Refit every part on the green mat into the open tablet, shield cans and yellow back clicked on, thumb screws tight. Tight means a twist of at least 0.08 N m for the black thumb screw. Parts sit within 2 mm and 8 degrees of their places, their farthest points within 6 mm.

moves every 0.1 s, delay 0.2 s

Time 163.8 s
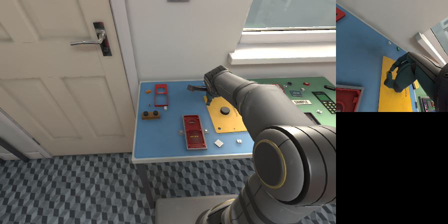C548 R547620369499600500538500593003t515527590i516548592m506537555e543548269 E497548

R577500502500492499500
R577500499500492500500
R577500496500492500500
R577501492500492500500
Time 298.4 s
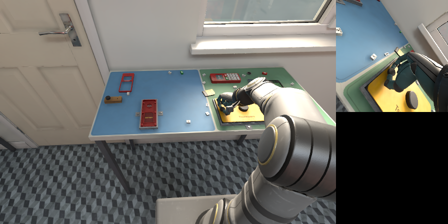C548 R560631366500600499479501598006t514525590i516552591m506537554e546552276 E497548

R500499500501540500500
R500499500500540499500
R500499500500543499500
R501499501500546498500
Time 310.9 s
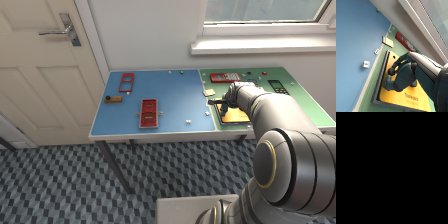C548 R560631366500600499520501598012t515522591i515557592m506536562e542551270 E497548

R499499503501443501500
R498499503501436501500
R499499502501431501500
R499499501501429501500
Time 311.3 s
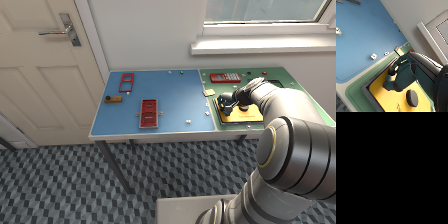C548 R560631366500600499466501594012t515522591i515557592m506536562e546552276 E497548

R500500499501428501500t499500500e529527547
R499500499500428501500
R500500499500429500500
R500500499500429500500
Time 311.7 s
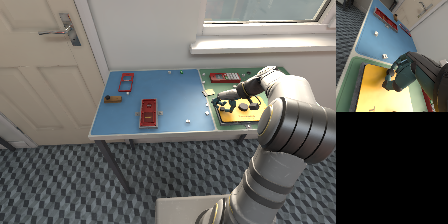C548 R559630367500600500408500540012t515522591i515557592m506536562e554559291 E497548

R500500499500443500500
R500500499499466501500
R500499499499486500500
hold
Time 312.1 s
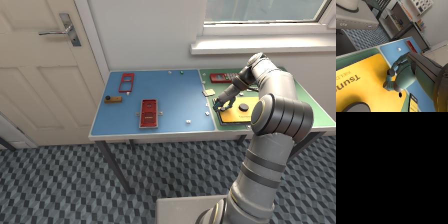C548 R559631366500600501407500462012t514522591i515557592m506536562e560570305 E497548

R500499500
hold
hold
hold
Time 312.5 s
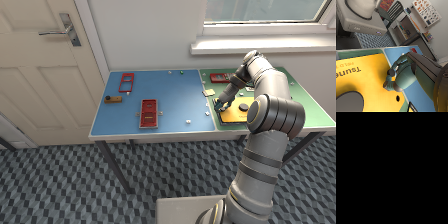C548 R559630366500600500413500451012t514522591i515557592m506536562e560572308 E497548

R500500500
R499501500
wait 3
R500499501i500497500
R501499501i500495500
Ri500495500
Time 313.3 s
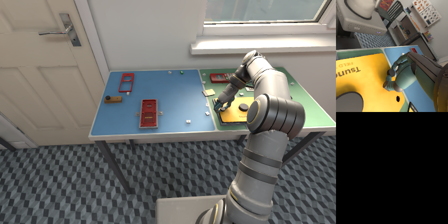C548 R559631366500600500413500451012t514522591i515556592m506536562e559572308 E497548

R501500500500504500500i500495500
R501500500500522500500t500501499i500499499
R501500501500542500500t501507497i501494497m500500499
R501500501500557500500t501513495i502489494m500500497
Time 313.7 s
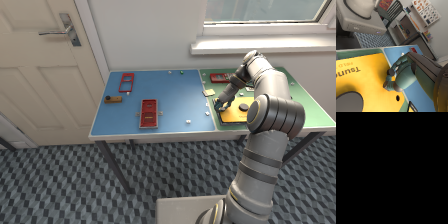C548 R559631366500600500412500453010t514522591i515552592m506536562e560572308 E497548

R501499501500563500500t502516493i503486491
R501499501500566500500i503487492m500500497
R501499500501566500500t503516493i503486492m500500497
R502499500501566500500
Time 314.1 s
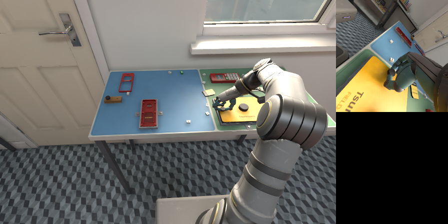C548 R559631367501600499401501514006t514525590i515550591m506536559e558564298 E497548

R502499500501565500500m500500497
R502499500500565500500t502515493
R502499499500564500500
R501499499500557500500m500500498
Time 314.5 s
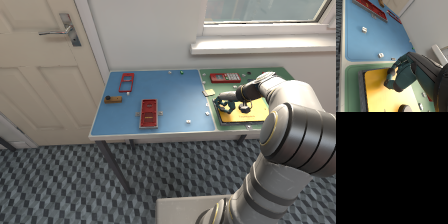C548 R559631367500600499439501579006t514525590i515551591m506536556e551555283 E497548

R501499499501549500500
R501499500501542500500
R500499500501539499500m500501499
R500499500500538499500
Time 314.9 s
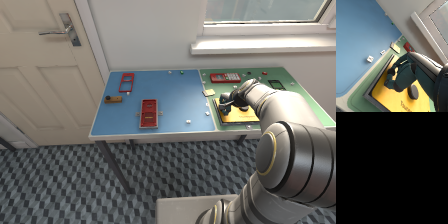C548 R560631366500600499500501600006t514526590i515551591m506536554e544552273 E497548

R500499500500538499500
R500499500500541499500
R501499500500549499500
R501499500500557498500
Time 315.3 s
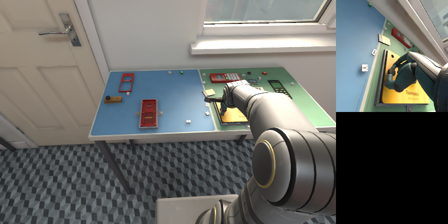C548 R560631366499600499543501590006t513526590i515551591m506537553e542551271 E497548

R501499500500563498500
R500499500501563498500
R500499500500554498500
R500499500500544498500
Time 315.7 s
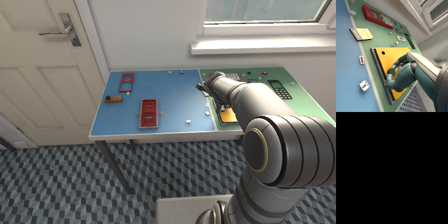C548 R560631366498600499589502546006t514525590i515551591m506537553e542552278 E497548

R500499500500536499500
R500499500500533499500
R500499500500532500500
R500499500500533500500
